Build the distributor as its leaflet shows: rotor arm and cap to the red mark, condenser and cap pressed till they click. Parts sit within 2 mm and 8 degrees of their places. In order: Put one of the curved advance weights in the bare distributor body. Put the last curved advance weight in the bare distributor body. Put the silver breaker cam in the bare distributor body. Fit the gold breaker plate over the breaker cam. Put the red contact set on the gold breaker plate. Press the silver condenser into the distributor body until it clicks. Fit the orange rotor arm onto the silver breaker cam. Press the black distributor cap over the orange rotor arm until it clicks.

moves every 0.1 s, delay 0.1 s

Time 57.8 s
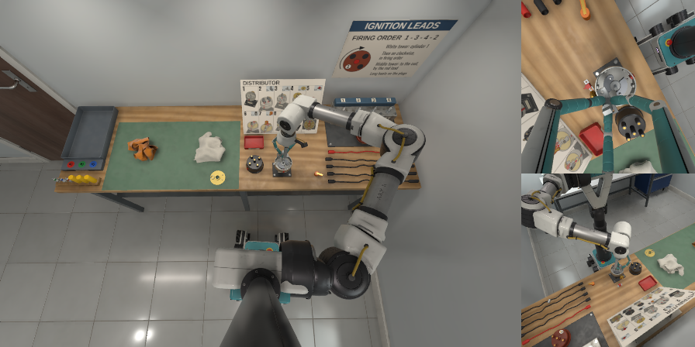C569 R525741368500600501413500451011t500488698i509505699m488507699e598640325

R500504492499499499500
hold
hold
hold
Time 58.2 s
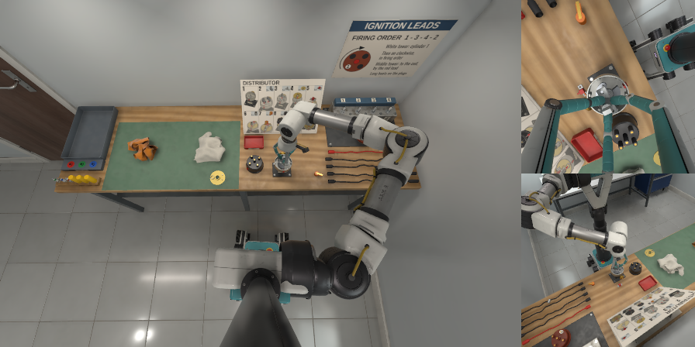C569 R525743365500600500414500449011t500488698i509505699m488506699e599640325

R500500498500499501500
R500501497501496501500
R501503497502495502500
R500504497
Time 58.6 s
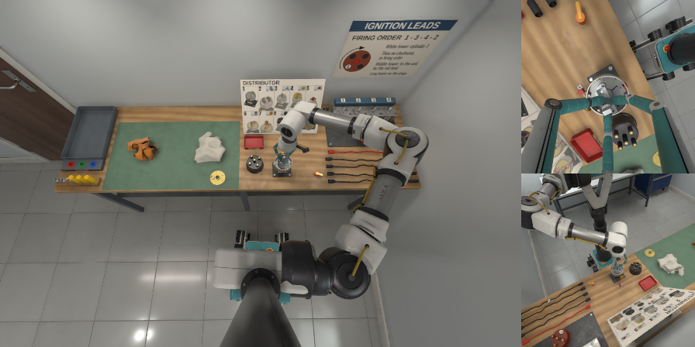C569 R526744364500600500415500447011t500488698i509505699m488506699e600641324

R500505498501498501500
R499506499
R499506499
R499506499
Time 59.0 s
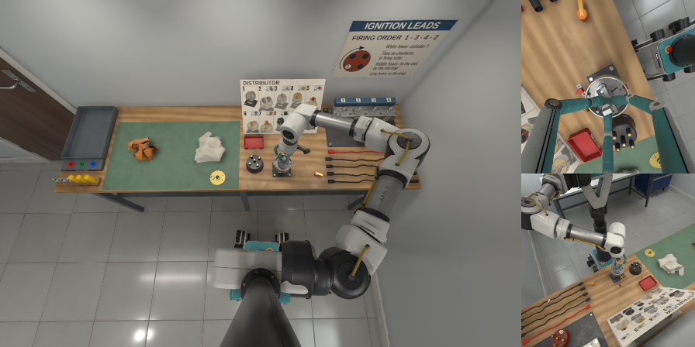C569 R526746364498600501416499445011t500488698i509505699m488506699e600642324

R499506499
R499506499
R499506499
R499506499
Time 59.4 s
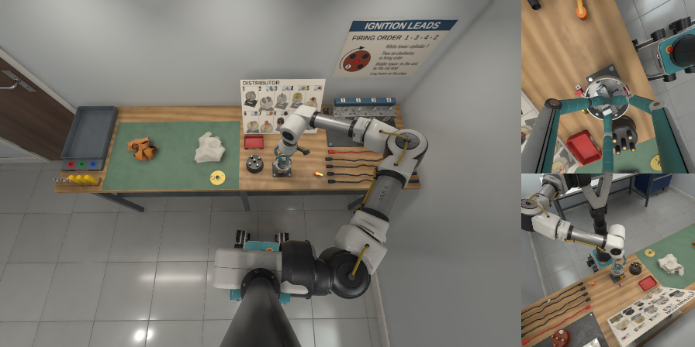C569 R526748364498600501416499445011t500488698i509505699m488506699e600643324

R499506499
R499506499
R499506499
R499506499
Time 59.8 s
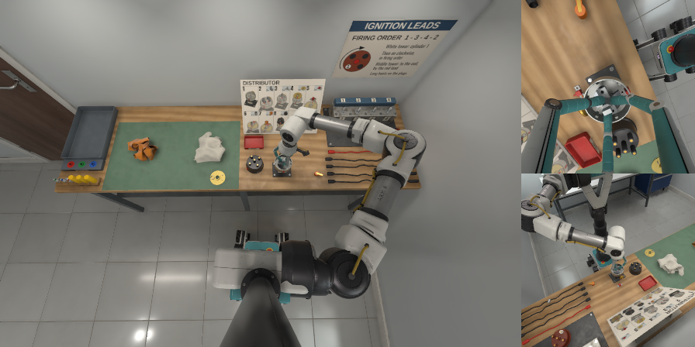C569 R526750364498600501416499445011t500488698i509505699m488506699e600644325

R499505499t499511496i486494495
hold
hold
hold
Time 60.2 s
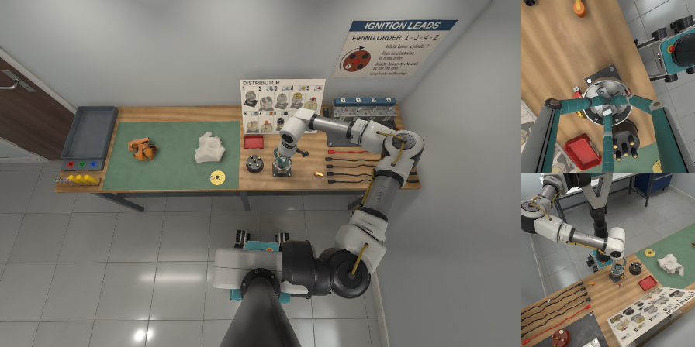C569 R526752364498600501416499445011t500488698i509505699m488506699e600645325

R499500498t500506498i493497497m509494496
R500499498t500500501i500500501m500500501
Rt500499500i501500500m499500500
Rt500499500i502501500m499501500
R499499499t500498499m499501499
Rt500497500i503502500m499501500
Rm498501500
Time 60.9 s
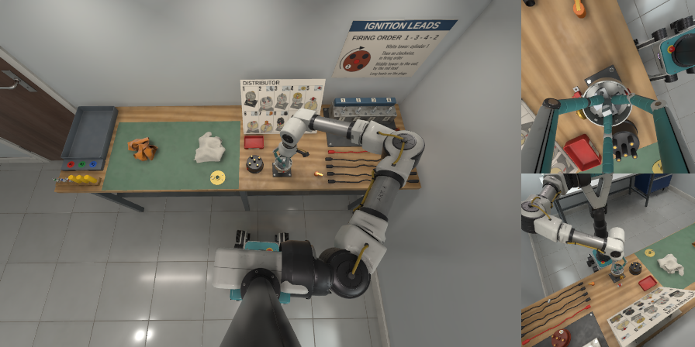C569 R526752364498600501416499445018t500484698i512507699m485508699e600645325

Rt500499500
R499498499t500499500i503502500m499501500
Rt500498500i503502500
R499497499t500498501
R499493499
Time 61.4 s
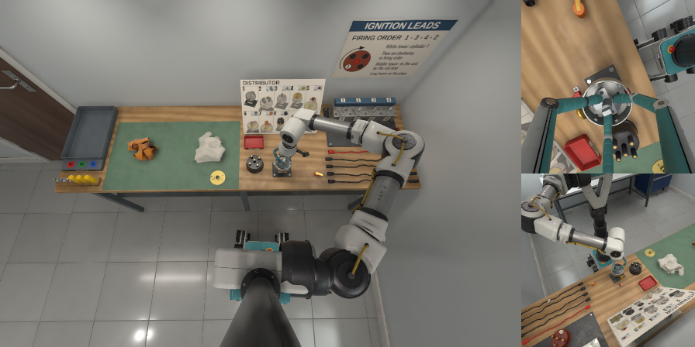C569 R526752364498600501416499445024t500482699i516509699m484509699e600645325

R499485499t500496500i504502500m497502500
R498474499t500493500i506503500m494504500
R496465499500500502500
R491461499500500511500e521490484
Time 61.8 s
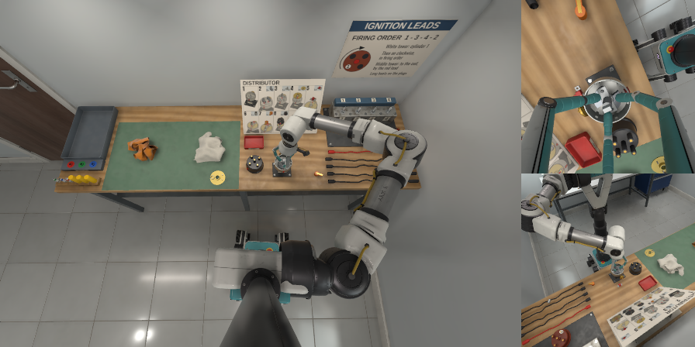C569 R526747364498600501416499445035t500476699i520512699m479512699e601642324

R486461498501500523500
R483467498502500533500
R481473499502500539500
R480479500502500541500
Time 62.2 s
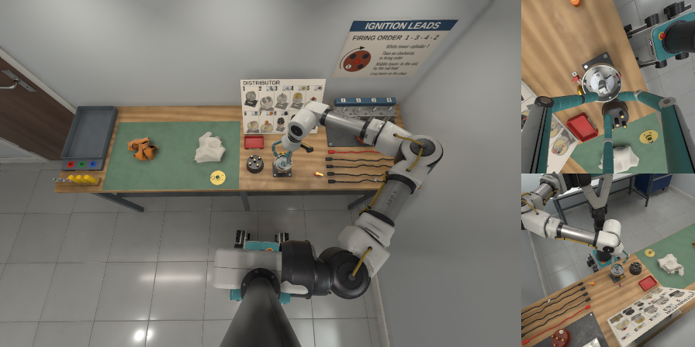C569 R520735364474597502419480445038t500474699i522513699m478513699e614645314

R479483501503500540500
R478487501503501536500
R479489501503501531500
R481492500502501525500
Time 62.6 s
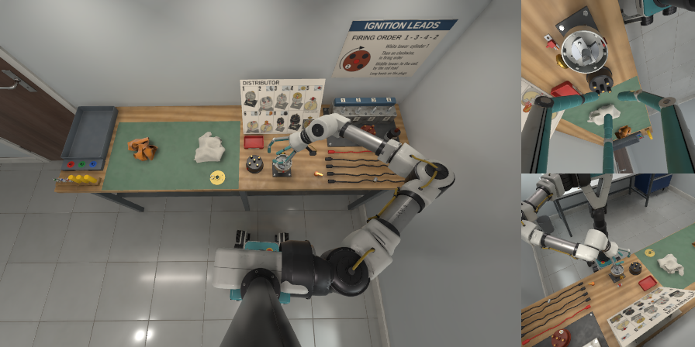C569 R510729364437578504434450444038t500474699i522513699m478513699e623660303

R484494500501501518500
R489496500501500511500
hold
hold
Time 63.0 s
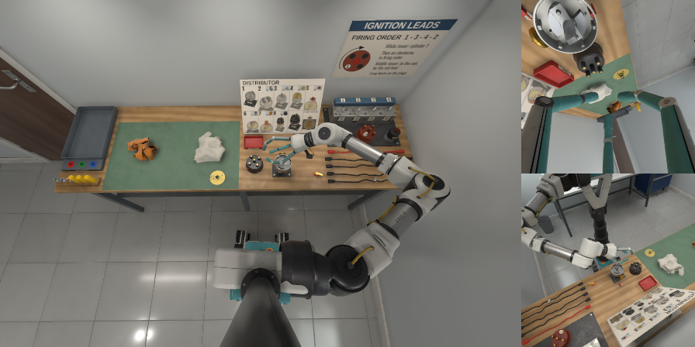C569 R505726365423564505445439443038t500474699i522513699m478513699e624666300

hold
hold
R498499499
R496498499500501501500
R489496500501501503500e499500501
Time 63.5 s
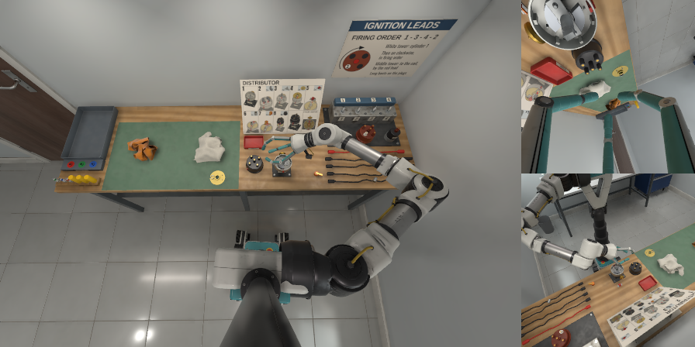C569 R505726365423563505446438443038t500474699i522513699m478513699e624667300

R479492501503501505500
R468488503505501508500
R457483505506502511500e489512510
R448479507507503515500e486514513
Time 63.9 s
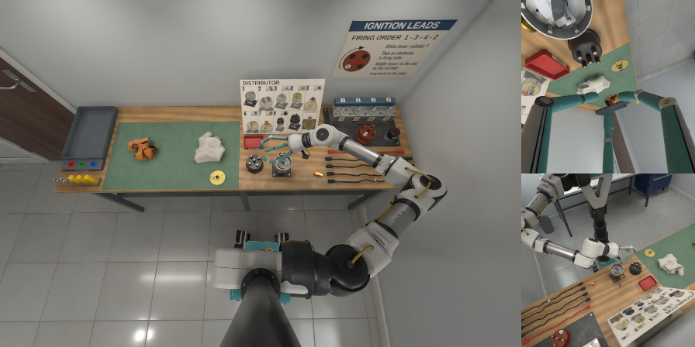C569 R498724366419558508449437442038t500474699i522513699m478513699e622669302

R441475509508505517500e483516515
R436472510508507518500e480519517
R434470511508510519500e476523518
R434471511507513518500e473527518
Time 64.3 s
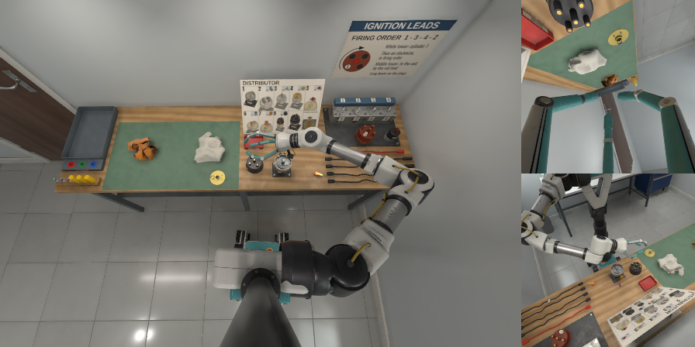C569 R479715369411542516458433439038t500474699i522513699m478513699e615673309

R437475512505516517500e470530517
R441480511503518515500e467532516
R446488510501520512500e465534515
R451497507499521507500e463535513
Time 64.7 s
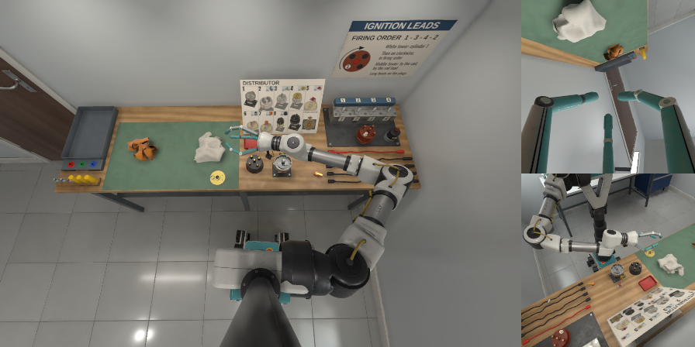C569 R459706375408524532461429442038t500474699i522513699m478513699e605681315

R457508502496521502500e462536511
R463519496494521497500e460535509
R468529490492519493500e459534508
R473535483491517489500e459531506
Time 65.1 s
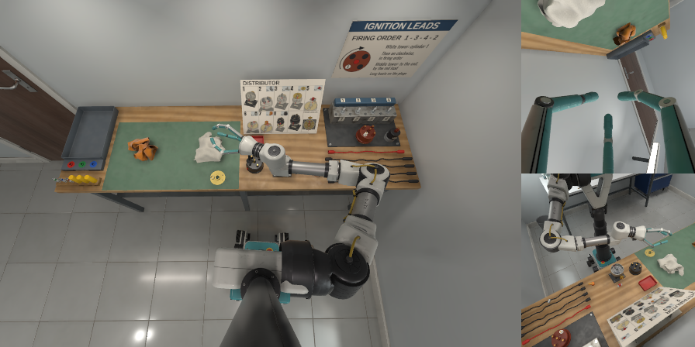C569 R447709377417523551451425454038t500474699i522513699m478513699e592692319

R478539475490514486500e460528504
R482540469490511483500e462525503
R486540464490508482500e464523501
R490536462490506482500e467520501
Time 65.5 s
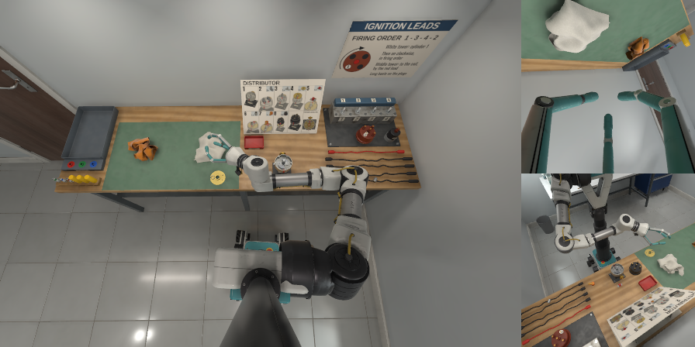C569 R441722371430540559435430471038t500474699i522513699m478513699e580701320

R493532463491504482500e471516500
R495527465492502484500e475513500
R497521470494500486500e479510499
R498516476495499489500e485507499
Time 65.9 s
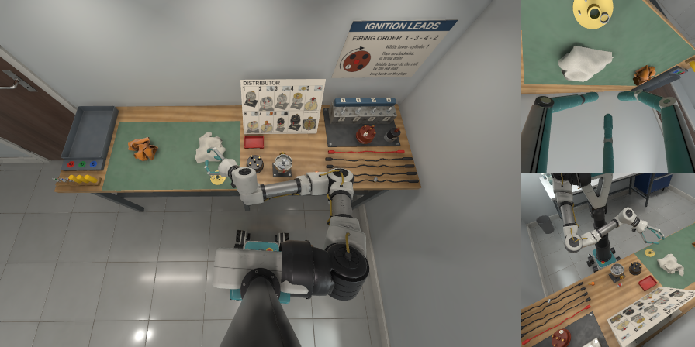C569 R440734359441557557422441480038t500474699i522513699m478513699e571705320

R499510483497499492500
R499505490
R499502495499500498500
hold
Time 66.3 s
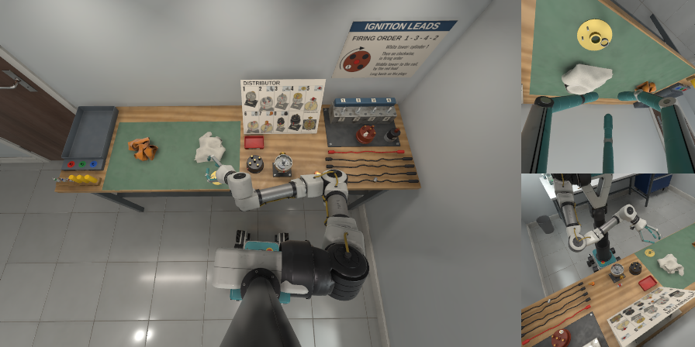C569 R440738354446564554418447481038t500474699i522513699m478513699e568707320

hold
hold
R498503499499500498500
R498508499496500496500
R497517501491500490500
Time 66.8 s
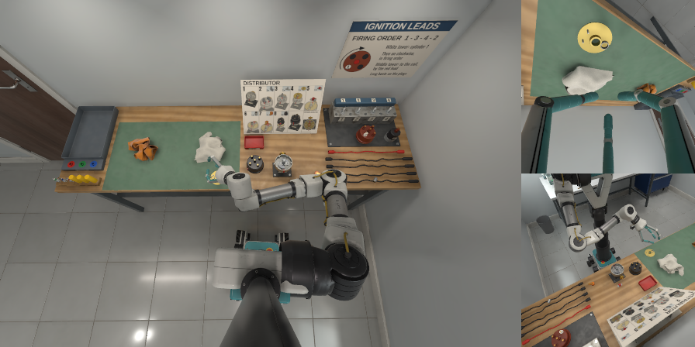C569 R440739354447566553417448482038t500474699i522513699m478513699e567706321

R497524502485500485500
R495529504479500479500
R494532504474500474500
R493534504471500471500
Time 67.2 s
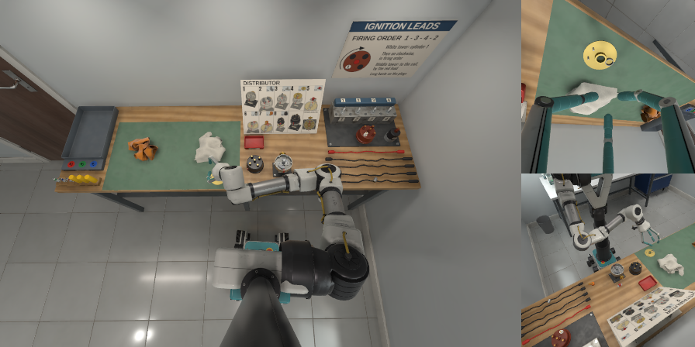C569 R440749355462584539408462491038t500474699i522513699m478513699e558700326

R493535503470500470500
R494534502472500473500
R494531501476500477500
R496527499482500483500
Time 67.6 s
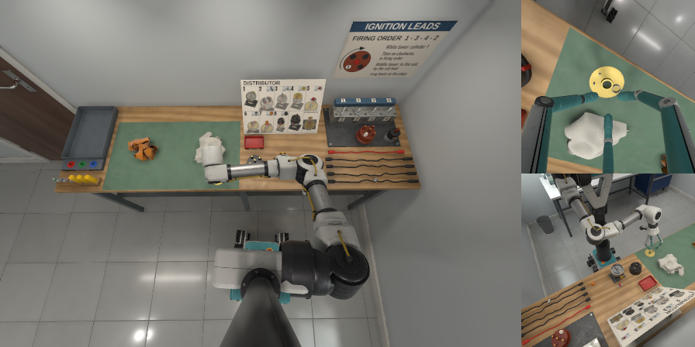C569 R441762354490599510400490498038t500474699i522513699m478513699e538693330

R497522499489500489500
R499515499494500494500
hold
hold
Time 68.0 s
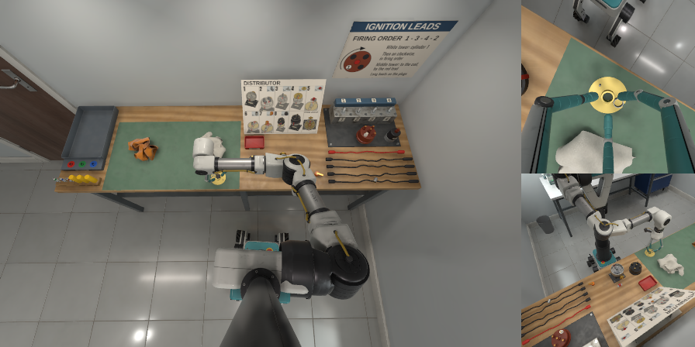C569 R441768353500600500400500499038t500474699i522513699m478513699e530692329

hold
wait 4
R501499500
hold
hold
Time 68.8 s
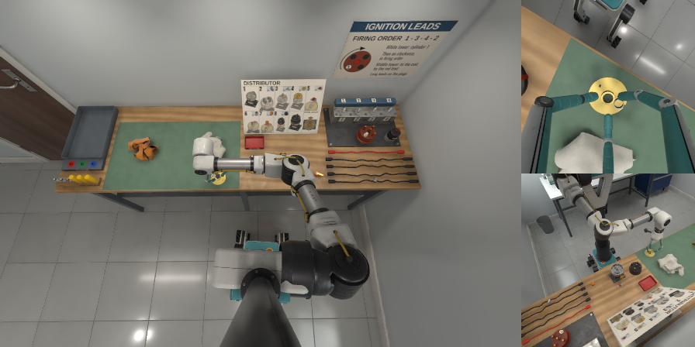C569 R442768353500600500400500499038t500474699i522513699m478513699e530692329

hold
hold
R499504499
R499509499500501500500
R498514499
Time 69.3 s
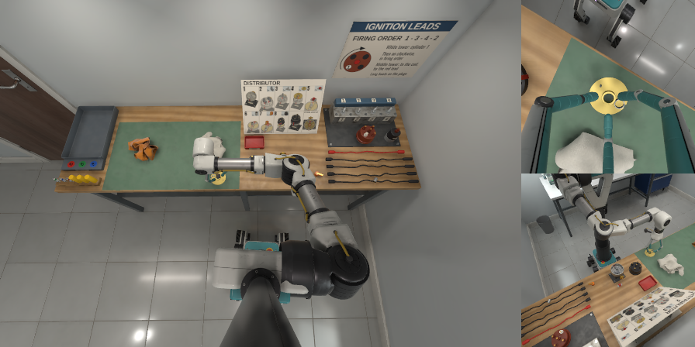C569 R441769354500600500400500499038t500474699i522513699m478513699e530693329

R498517499501502500500
R499516498
R500513498
R500508499
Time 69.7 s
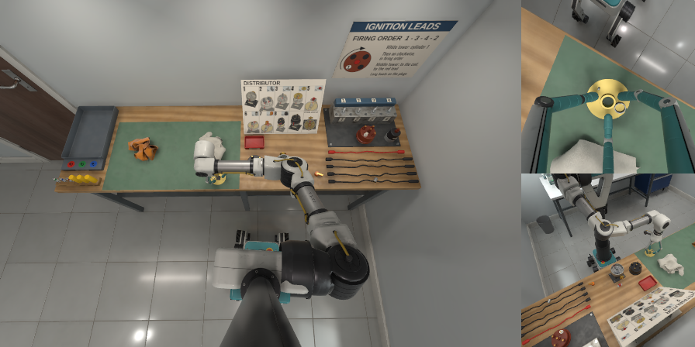C569 R441775353500600500400500501038t500474699i522513699m478513699e529695327

R499503500500500500500
hold
R500501499
hold
R500501499i501501501
Rt500502501i499500501m502499501
Rt500504500i494497500m507496500
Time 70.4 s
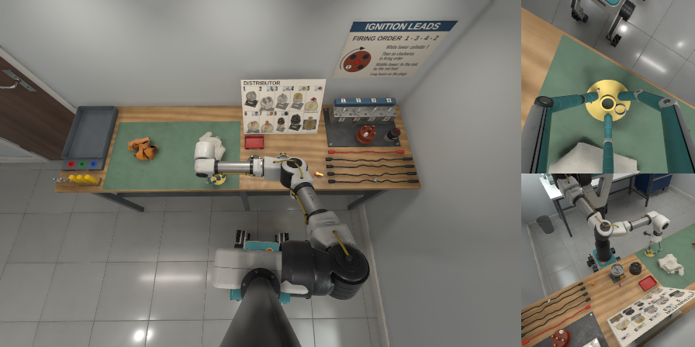C569 R441775354500600500400500501038t500474700i522512699m478513699e529695328

R500501499t500505500i496498500m504498500
R500501499t500506500i495497500m505497500
Rt500505500i496498500m504498500
Rt500501500i499500500m501499500
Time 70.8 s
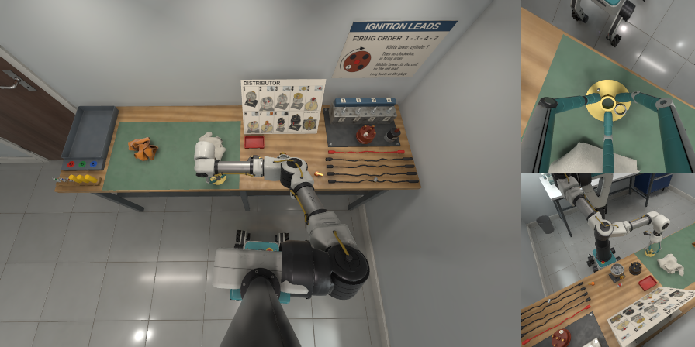C569 R441775354500600500400500501026t500480700i517510700m483510700e529695328

Rt500505498i494497498m506496498
Rt500508497i490494496m511494496
R500500499
R500497499
R501493499m509494497
R504487500
R510482501500499500500
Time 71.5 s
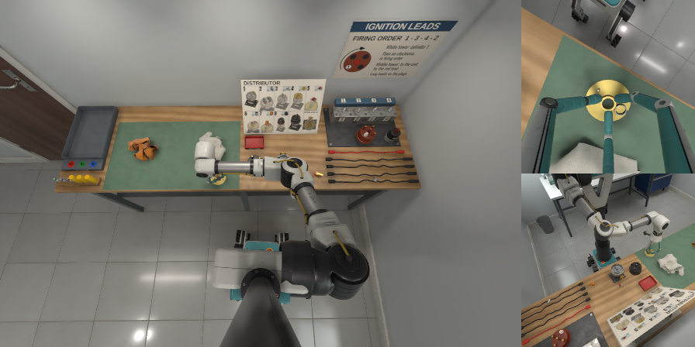C569 R442775353500600500400500501024t500482699i516509699m485509699e530695328

R522477502500495500500
R534472503500488500500
R547467505500480499500e549480515
R556463506500472500500e557475515
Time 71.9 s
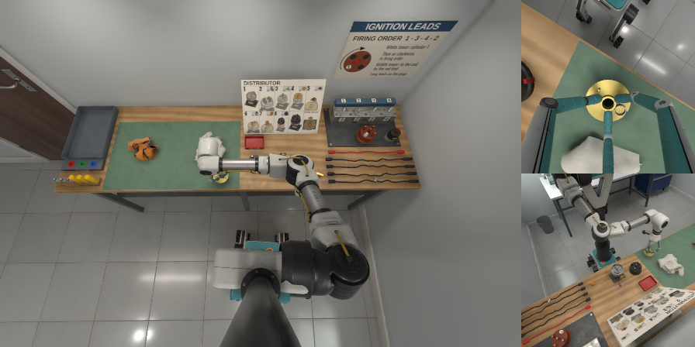C569 R449768354500600500400500493023t500482699i516509699m484509699e540692331

R562462507500465499500
R566462508499460499500
R567463508499457499500
R568464508499455499500
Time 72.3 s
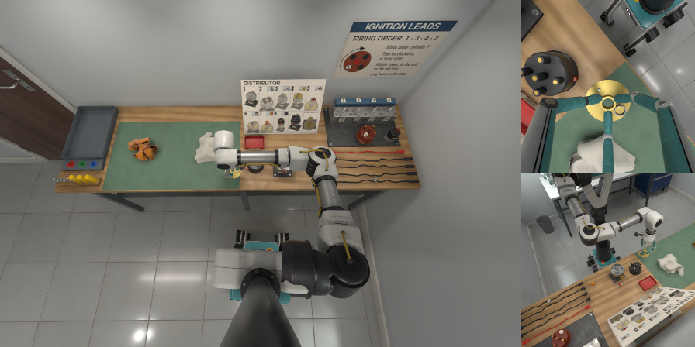C569 R468756357500600501410500457023t500482699i516510699m484509699e560683334

R568465507499453499500
R568467508499453499500
R569469508500454499500
R570471508500455499500
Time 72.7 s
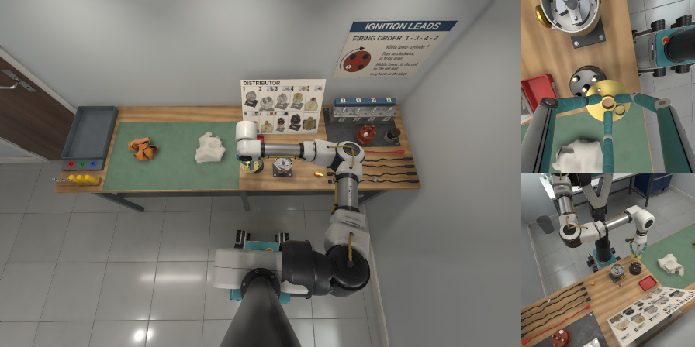C569 R490745360500600500442500418023t500482699i516510699m484509699e580673332

R570474508499458500500i492493497m510496497
R570478508499462500500
R564488507499469499500e550483474
R556497506500476499500
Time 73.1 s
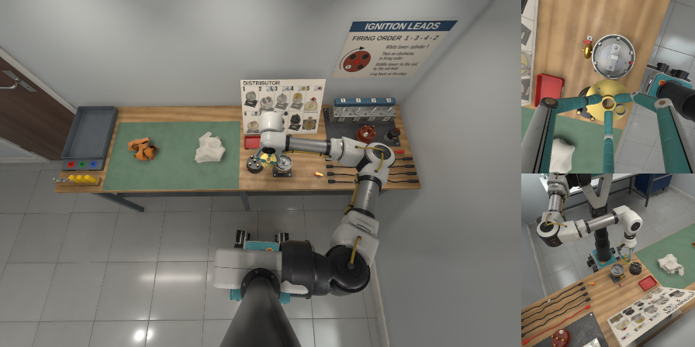C569 R512738363500600500484500401024t500482699i516508699m485510699e598667325

R539507504500485499500i490495497m509493497
R524513502
R511511501
hold
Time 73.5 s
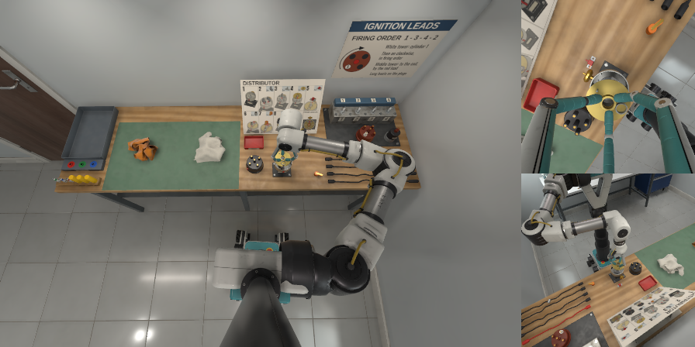C569 R525740365500600500501500400023t500482699i516509699m485510699e605666320

hold
R499500499
hold
Ri490496497m508493497
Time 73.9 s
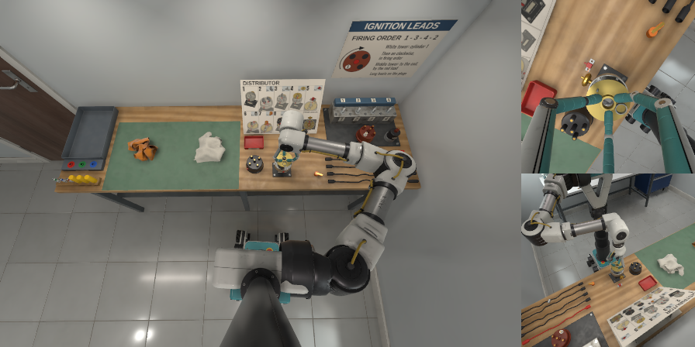C569 R526741365500600500501500400023t500482699i516509699m485510699e605667320

hold
hold
R498498499
hold
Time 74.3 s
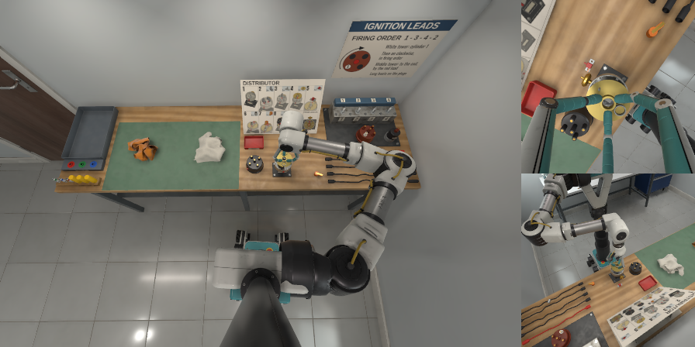C569 R526741365500600500501500400023t500482699i515510699m484508699e605667320

Ri492494497m510495497
hold
hold
R499498499500499500500
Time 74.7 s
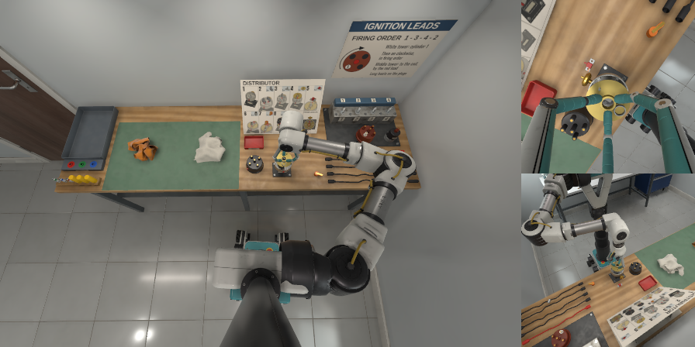C569 R525741365500600500501500400023t500482699i515510699m484509699e605667320

R499498499500496500500
R499498499500494500500
R500498499500492500500
R500500499499493500500
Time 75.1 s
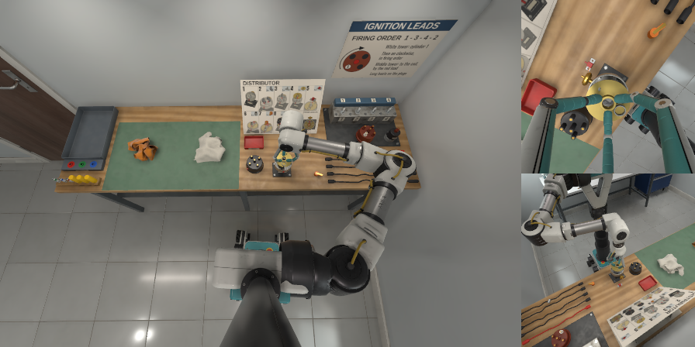C569 R525741365500600500505500400023t500482699i515510699m484509699e605666320

R500502499i492493497
R499504499
R499506499
R499506499
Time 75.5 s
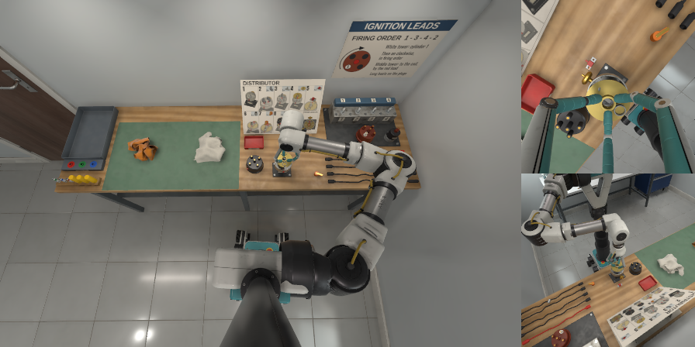C569 R526742365500600499510499401023t500482699i516509699m484509699e605667320

R499506499
R499506499
R499506499
R499506499
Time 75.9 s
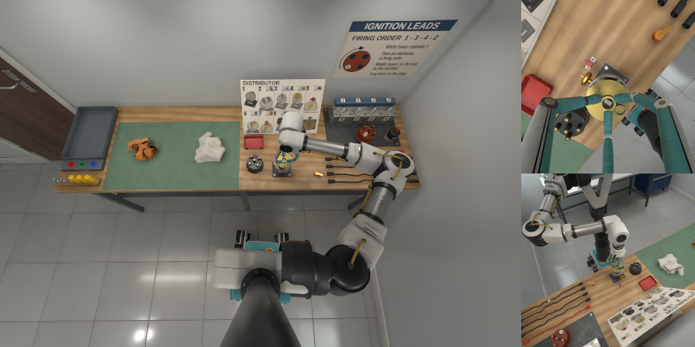C569 R526745365500600499510499401023t500482699i516509699m484509699e605668320

R499506499m510496496
R499506499
R499506499
R499505499
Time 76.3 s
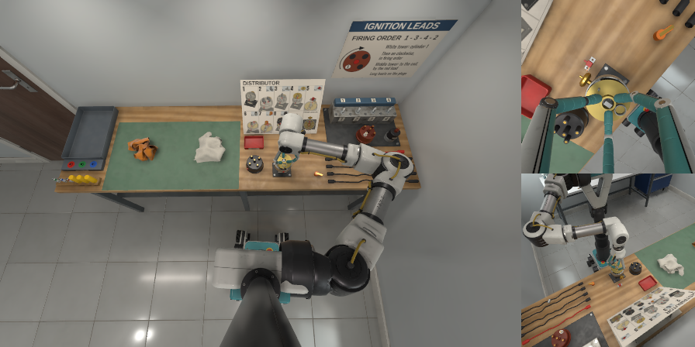C569 R526747365500600499510499401023t500482699i516508699m485510698e605669319

Ri491495497m509494497
hold
hold
hold
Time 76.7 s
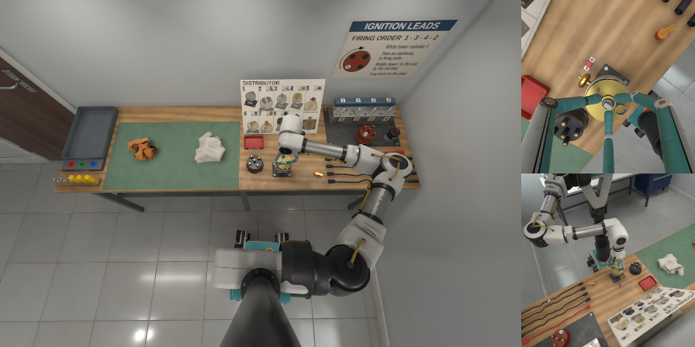C569 R526748365500600499510499401023t500482699i516509699m485509699e604670319

R498499499501503500500
R498500499502507499500
R498502499502508499500
R498504499
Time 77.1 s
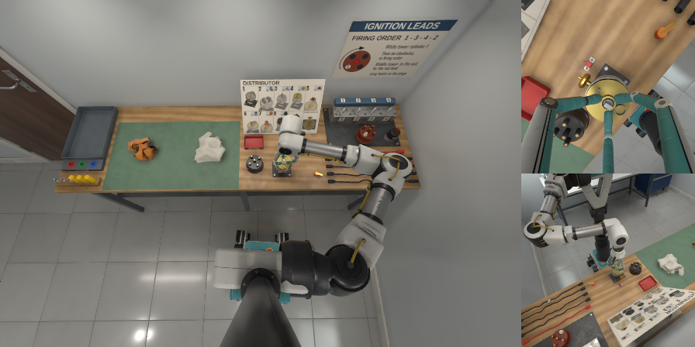C569 R526749365500600500506500400023t500482699i516509699m485509699e604670319

R498506498
R499507499
R499505499
R499503499
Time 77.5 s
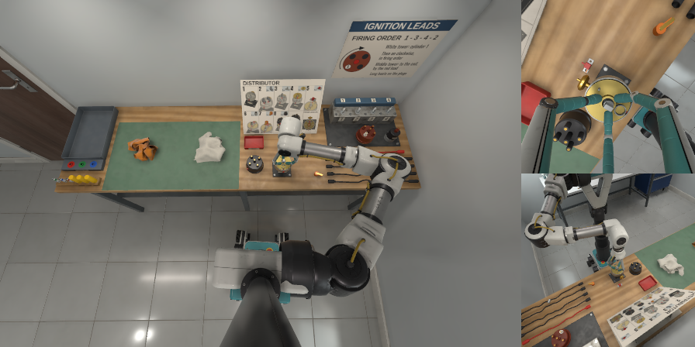C569 R525751365501600501503501400023t500481699i516509699m485509698e604672319

R499499499
hold
hold
hold
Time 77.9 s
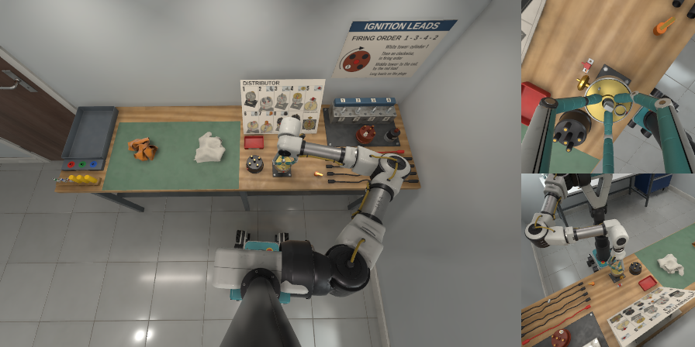C569 R525751365501600501503501400024t500481699i516509699m485509698e604672319

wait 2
Rt500505499i493496498m506496498
Rt500501500i498499500m502499500
Rt500499500i501500500m499500500
Rt500499500i501501500m499501500
R499499499t500498500i502501500m498501500
Rt500498500i502501500m498502500
Ri503501500
Ri502501500m498501500
Rm498501500
hold
Rm499500500
Rm501500500
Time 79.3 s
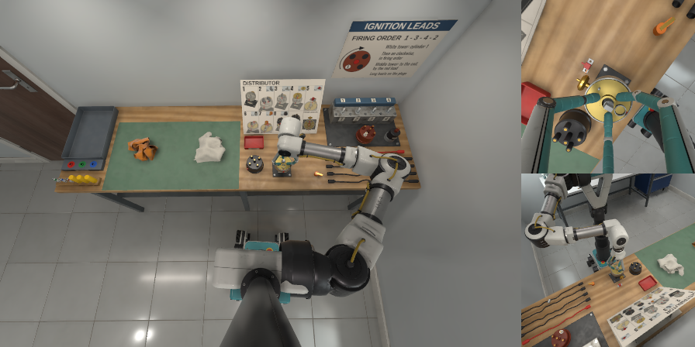C569 R525751365501600501503501400031t500478699i520511699m482511698e604672319

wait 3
R499500499
R499501499
hold
R499502499
hold
R500502499500499499500m499500500
R500502499500497499500
hold
R500502499500496500500i500500501
Rm500500501
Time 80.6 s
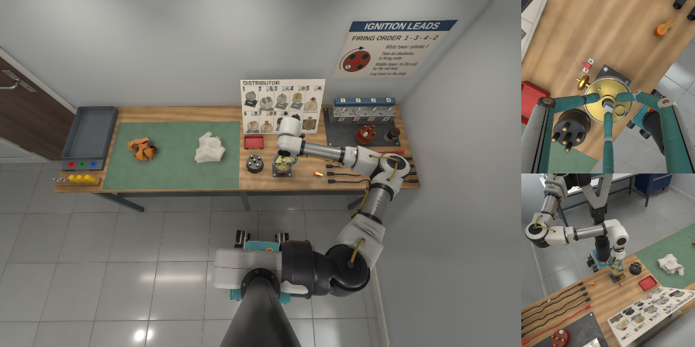C569 R526751365502600501505501400031t500478699i519511698m481511698e604672320

hold
hold
R500502499500499500500
Rm500501501
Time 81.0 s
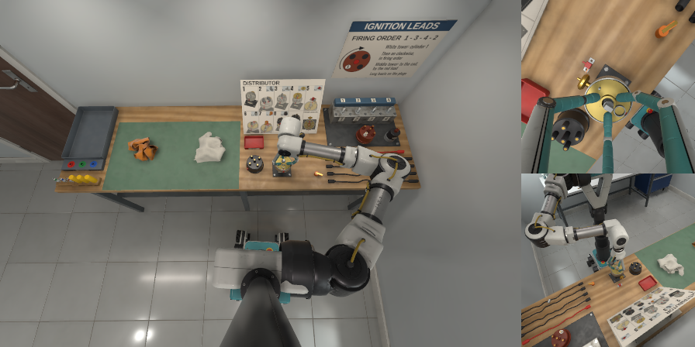C569 R526751365501600501507500400031t500478699i519511699m481510698e604672320

hold
Ri501500500
Rt500503500i499499501m501500502
R500501499t500504500i498498501m502499501
Rt500504500m503499501
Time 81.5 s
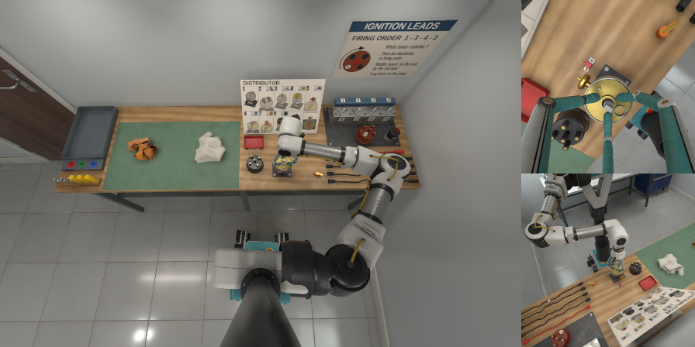C569 R526751365501600500508500400030t500479699i519511699m481510699e604671320

Rt500499500i496498500m504498500
R500501499t500501500i499499500m501500500
Rt500506498i494496498m506497498
Rt500510497i490494496m510495497
R500500499500499499500
